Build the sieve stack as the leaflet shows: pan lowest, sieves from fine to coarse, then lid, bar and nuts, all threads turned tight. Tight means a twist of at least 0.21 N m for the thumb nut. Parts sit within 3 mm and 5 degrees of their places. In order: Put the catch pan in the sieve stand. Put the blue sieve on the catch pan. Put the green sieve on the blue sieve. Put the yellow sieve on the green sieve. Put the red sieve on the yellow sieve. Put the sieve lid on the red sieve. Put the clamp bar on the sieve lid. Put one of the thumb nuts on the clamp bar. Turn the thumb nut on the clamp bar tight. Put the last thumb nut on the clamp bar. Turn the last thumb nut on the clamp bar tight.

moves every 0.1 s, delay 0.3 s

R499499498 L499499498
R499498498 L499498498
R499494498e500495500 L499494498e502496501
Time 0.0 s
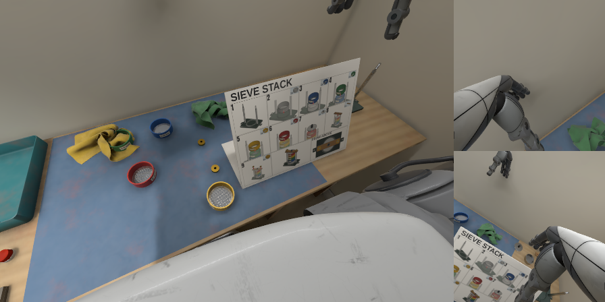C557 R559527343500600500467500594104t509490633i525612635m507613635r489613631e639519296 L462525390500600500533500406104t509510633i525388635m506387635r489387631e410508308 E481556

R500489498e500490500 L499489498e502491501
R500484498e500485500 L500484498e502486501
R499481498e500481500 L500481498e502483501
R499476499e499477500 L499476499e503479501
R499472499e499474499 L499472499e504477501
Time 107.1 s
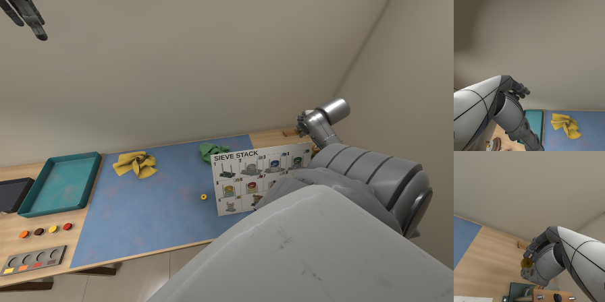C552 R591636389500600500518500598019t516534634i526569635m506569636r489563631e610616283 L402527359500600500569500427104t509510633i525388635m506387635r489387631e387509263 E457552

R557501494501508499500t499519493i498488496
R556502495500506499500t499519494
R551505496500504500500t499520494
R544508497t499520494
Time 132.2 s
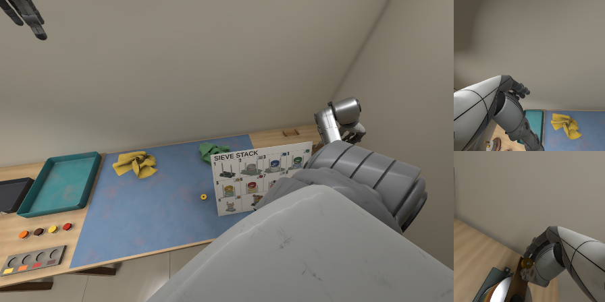C552 R637648387500600501600500500022t515532634i525570635m507571635r489566632e596624302 L402526359500600500569500427104t509510633i525388635m506387635r489387631e387509263 E457552

R501498497501446500500t500498500m500502500
R500499498501445501500t500499500i500499500m500499500r500499500
R500499499501445501500i500495500m500495500
R500498499501446501500
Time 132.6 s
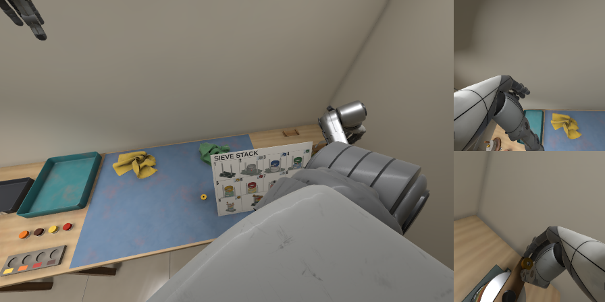C552 R637648387501600499586500551026t515530634i525572635m507573635r489569632e608618286 L402526359500600500569500428104t509510633i525388635m506387635r489387631e387509263 E457552

R500497499502450502500t500501500i499500500m500501500
R501497498502459502500t500507499i499498499m500500499r500498500
R501496498502485501500t501513497i499495498m500498499
R500497499501516501500t501517496i499492498m500496499
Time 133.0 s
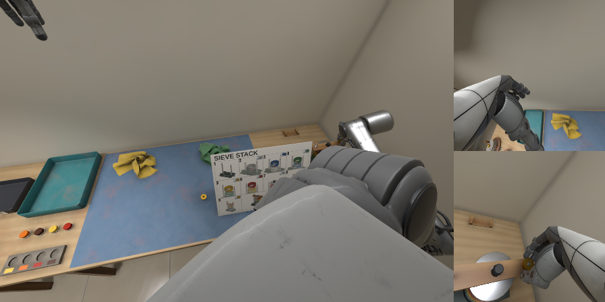C552 R636648387501600498526501597024t515529634i525569635m507570635r489568632e622602275 L401527360500600500569500428104t509510633i525388635m506387635r489387631e387509263 E457552

R499498500500539501500t501515496
R500498500500550500500t501515496i499491498m500495499r500499500
R500498500501554500500t501515496i499490497r500498500
R500498500501555499500t501515496
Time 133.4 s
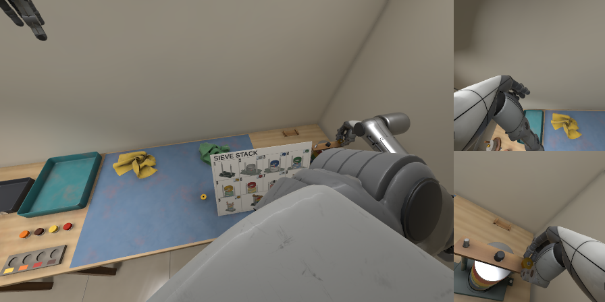C552 R636648387500600500511500599021t516532634i525569635m507570635r489566632e624599274 L401526360500600500569500428104t509510633i525388635m506387635r489387631e387509263 E457552

R500498499500556499500t501515496
R500498499499556499500t501512497i499493498m500496499
R499498499499550499500t500505498i499497499m500498499
R499498499499542499500t500500499i500501500m500501500r500501500
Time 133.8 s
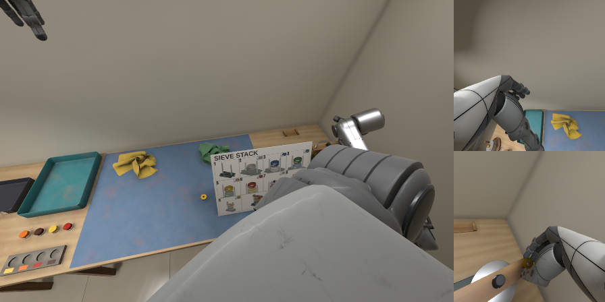C552 R637648387499600501574500567020t516532634i525568635m507569635r489564632e611616282 L401527360500600500569500428104t509510633i525388635m507387635r489387631e387509263 E457552

R500498499499516499500t500499500e492500520
R500498498499486500500m500501500r500502500
R501498497499462500500t500499500i500501500r500502500
R500498497500450500500t500498500i500502500m500502500r500503500e532485454
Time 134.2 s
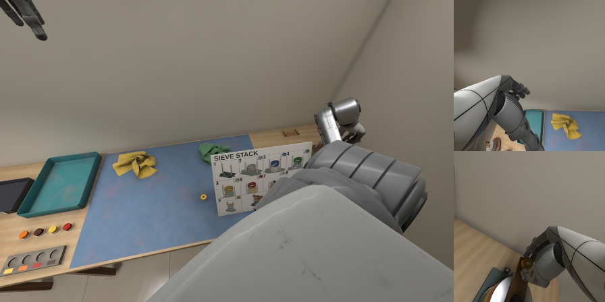C552 R637648387499600501600501499023t515531634i525570635m507571635r489564631e597623302 L402527359500600500569500427104t509510633i525388635m506387635r489387631e387509262 E457552

R500498498501446500500t500497500i500503500m500503500r500503500
R500499499501445501500t500501500i499499500m500499500r500501500
R500498499501445501500t501505500i499496500m500495500
R500498499501445501500
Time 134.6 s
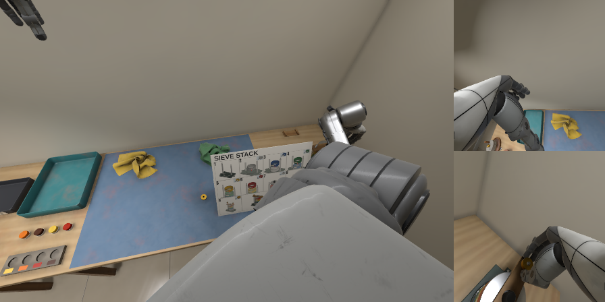C552 R637648387500600499586500551026t515529634i525571635m507572635r489567631e609618286 L402526359500600500569500428104t509510633i525388635m506387635r489387631e387509263 E457552

R500497498502450501500t500502500i500499500m500500499r500498500
R501497498502458502500t500507498i500497499m500499499
R501497499502485502500t501514496i499494498m500497498
R501497500501515501500t501515495i499492497m500495498
